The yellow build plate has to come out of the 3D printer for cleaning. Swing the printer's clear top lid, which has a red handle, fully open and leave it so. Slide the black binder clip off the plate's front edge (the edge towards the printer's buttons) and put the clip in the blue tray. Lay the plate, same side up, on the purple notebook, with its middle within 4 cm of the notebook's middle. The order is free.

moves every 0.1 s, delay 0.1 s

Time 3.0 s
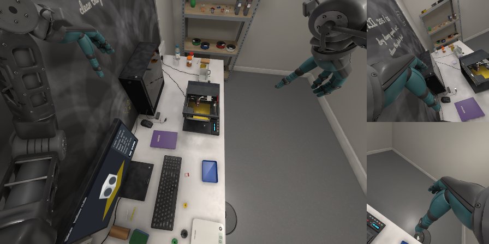C560 R588570320494599509600506500096t515488623i521606624m504606625r487607622e608520235 L436564344511599507501507400096t515512623i521394624m504394625r487393622e394592280

hold
B500497498
B500488492
B500475485
B500461476
B501450470
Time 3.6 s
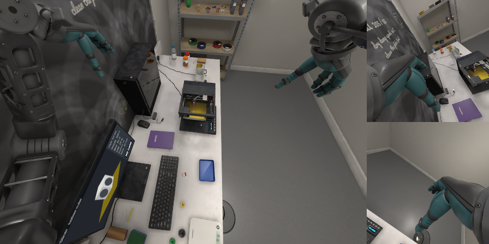C560 R588570320494599510600506499096t515488623i521606624m504606625r487607622e608520235 L436564344511599507501507400096t515512623i521394624m504394625r487393622e394592280

B503441464
B505435460
B506431457
B508430456
B510431457
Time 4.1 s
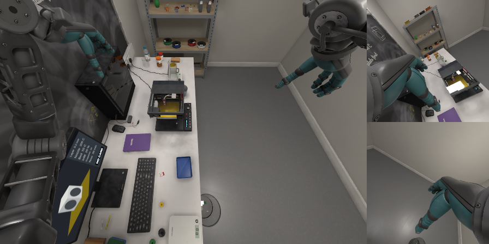C560 R588570320494599510600506500096t515488623i521606624m504606625r487607622e608520235 L436564344511599507501507400096t515512623i521394624m504394625r487393622e394592280

B512436460
B512443464
B511453470
B509463477
B507476484
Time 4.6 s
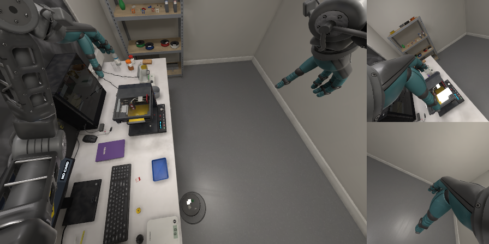C560 R588569320494599510600506500096t515488623i521606624m504606625r487607622e608520235 L436564344511599507501507400096t515512623i521394624m504394625r487393622e394592280

B504488492
hold
hold
hold
hold
